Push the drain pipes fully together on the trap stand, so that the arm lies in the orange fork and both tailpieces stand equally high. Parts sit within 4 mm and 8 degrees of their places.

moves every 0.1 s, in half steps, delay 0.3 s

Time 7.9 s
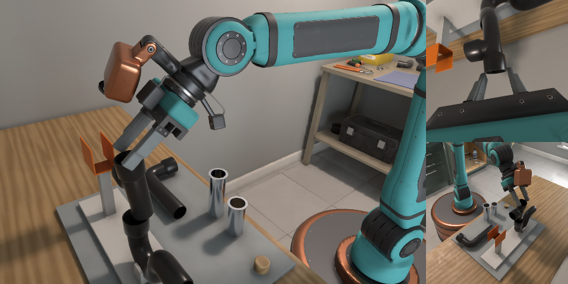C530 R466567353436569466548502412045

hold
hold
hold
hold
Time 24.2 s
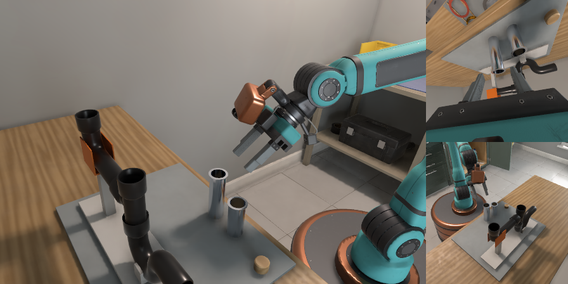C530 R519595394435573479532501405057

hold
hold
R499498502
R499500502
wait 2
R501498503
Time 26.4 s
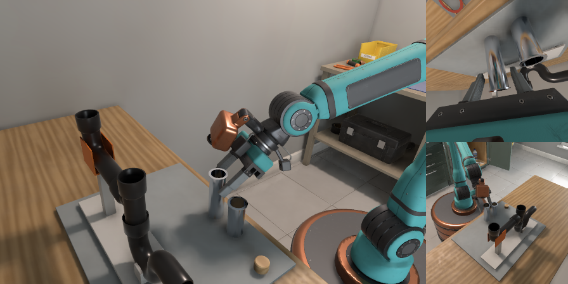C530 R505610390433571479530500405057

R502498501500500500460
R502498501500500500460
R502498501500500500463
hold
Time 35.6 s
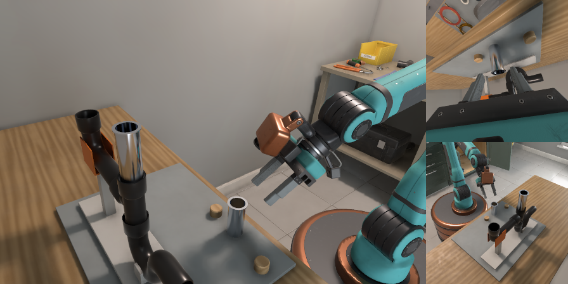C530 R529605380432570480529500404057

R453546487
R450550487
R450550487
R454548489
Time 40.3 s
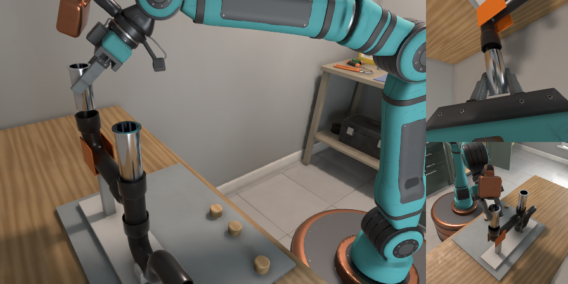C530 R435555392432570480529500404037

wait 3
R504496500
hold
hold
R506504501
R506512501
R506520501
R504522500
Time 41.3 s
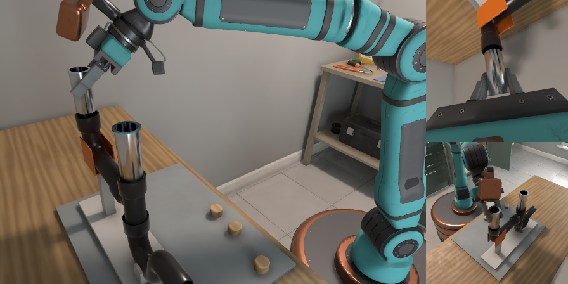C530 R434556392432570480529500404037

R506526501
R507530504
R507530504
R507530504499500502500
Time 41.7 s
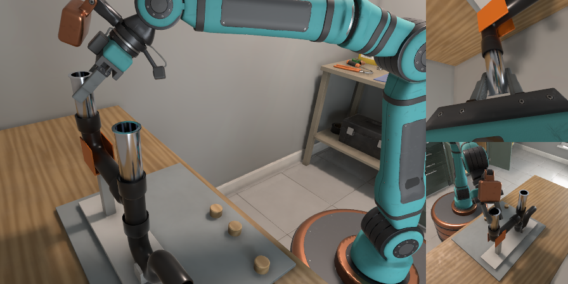C530 R435559392432570480529500404037

R505522503
hold
hold
hold
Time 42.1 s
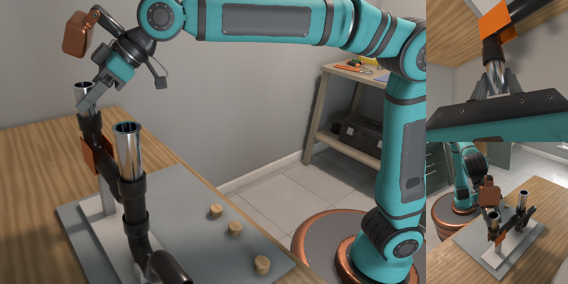C530 R435564392432570480529500404037

hold
R502500501501500498520
R502498501
hold
hold
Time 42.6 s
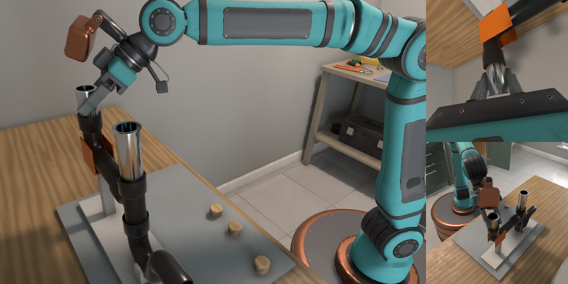C530 R436565392431569479529500404037

R504494500
hold
hold
hold
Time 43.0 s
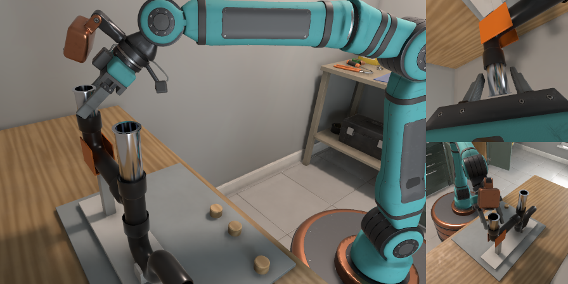C530 R435566392432570480529500404057

hold
R520478506
R539460511
R566434521
R586420529
R598414538
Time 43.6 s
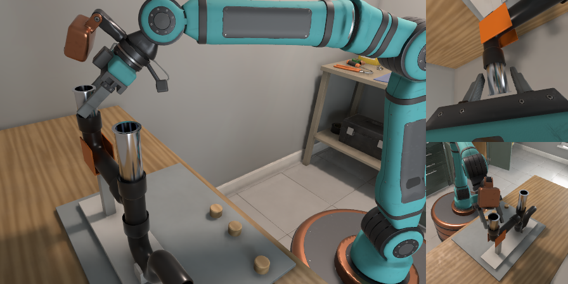C530 R436564393432570480529500404057

R606416544
R608420548
R607426547
R593436542
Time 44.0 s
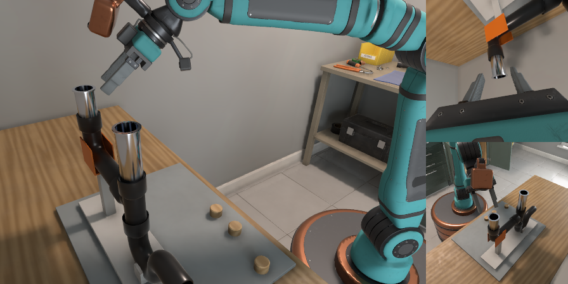C530 R449553397432570480529500404057

R575448534
R550466521
hold
hold
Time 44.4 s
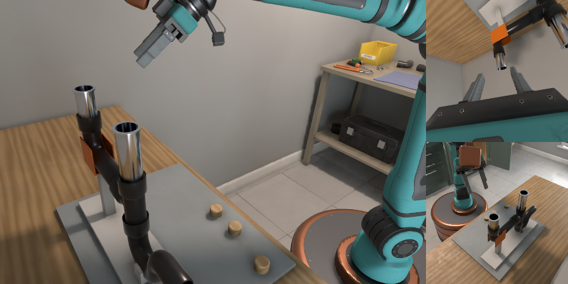C530 R465542404432570480529500404057

hold
hold
hold
hold
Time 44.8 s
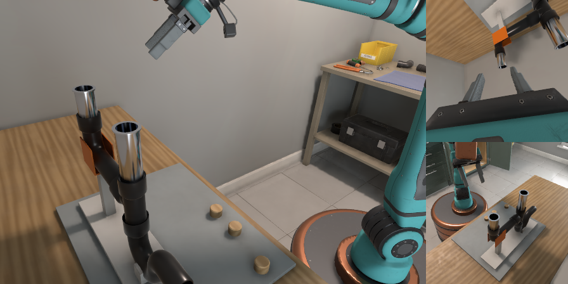C530 R469539406432570480529500404057

hold
hold
hold
hold
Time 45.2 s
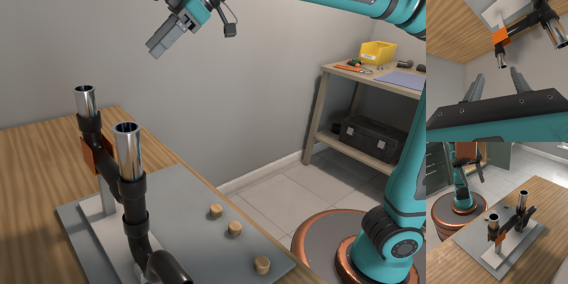C530 R469539406432570480529500404057

hold
hold
hold
hold
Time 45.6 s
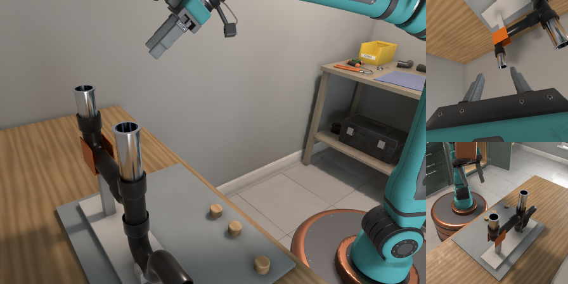C530 R469539406432570480529500404057

done
